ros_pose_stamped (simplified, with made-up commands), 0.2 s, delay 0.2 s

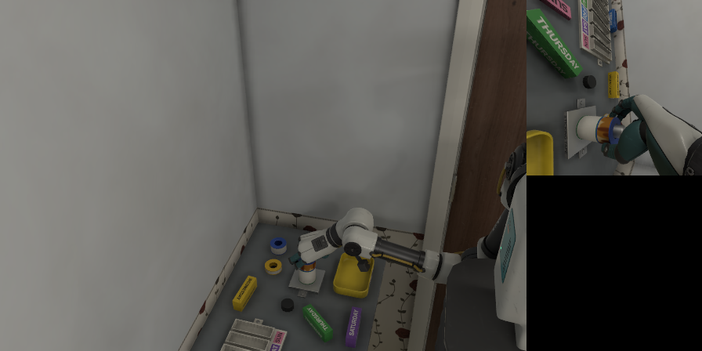R 507 -290 888, 35 -43 -83, 78 63 0, 45, tips 15 16 124, 24 76 126, 6 76 125, -10 41 57, -21 41 52. Base. Camera 232 737 1932, 29 -77 -57, -95 -31 -7
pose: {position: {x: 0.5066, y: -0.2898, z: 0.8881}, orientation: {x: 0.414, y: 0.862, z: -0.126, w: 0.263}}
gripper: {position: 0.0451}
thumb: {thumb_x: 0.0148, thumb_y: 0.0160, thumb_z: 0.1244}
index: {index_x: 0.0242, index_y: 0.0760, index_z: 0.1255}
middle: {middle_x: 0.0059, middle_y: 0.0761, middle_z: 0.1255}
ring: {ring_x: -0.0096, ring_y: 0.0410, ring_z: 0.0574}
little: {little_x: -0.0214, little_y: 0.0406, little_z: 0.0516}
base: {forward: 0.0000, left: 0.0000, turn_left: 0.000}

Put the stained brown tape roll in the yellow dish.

pose: {position: {x: 0.5072, y: -0.2899, z: 0.9320}, orientation: {x: 0.414, y: 0.862, z: -0.126, w: 0.263}}
gripper: {position: 0.0304}
thumb: {thumb_x: 0.0172, thumb_y: 0.0399, thumb_z: 0.1193}
index: {index_x: 0.0221, index_y: 0.0633, index_z: 0.1227}
middle: {middle_x: 0.0060, middle_y: 0.0633, middle_z: 0.1216}
ring: {ring_x: -0.0106, ring_y: 0.0435, ring_z: 0.0553}
little: {little_x: -0.0211, little_y: 0.0408, little_z: 0.0514}
base: {forward: 0.0000, left: -0.0001, turn_left: 0.000}
